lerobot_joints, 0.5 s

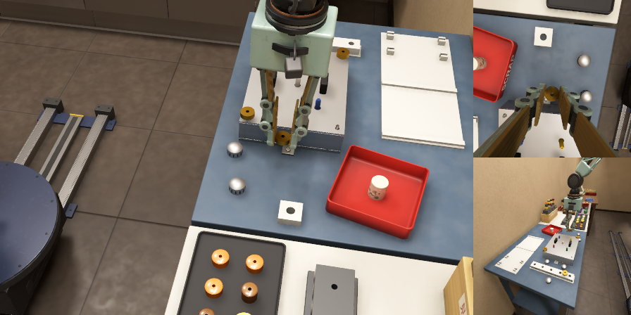R joints 7 54 90 0 37 -95, 890 -114 90, 0 0 -100, -100 4 0, 26. Torso joints 227. Camera 916 -806 782, -10 66 -74, 99 17 1
{"j1.pos": 7.4, "j2.pos": 53.8, "j3.pos": 89.6, "j4.pos": -0.5, "j5.pos": 36.6, "j6.pos": -94.8, "grip.pos": 15, "t1.pos": 227.1}

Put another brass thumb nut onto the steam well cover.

{"j1.pos": 4.5, "j2.pos": 56.2, "j3.pos": 79.9, "j4.pos": 0.1, "j5.pos": 43.9, "j6.pos": -137.7, "grip.pos": 0, "t1.pos": 227.0}
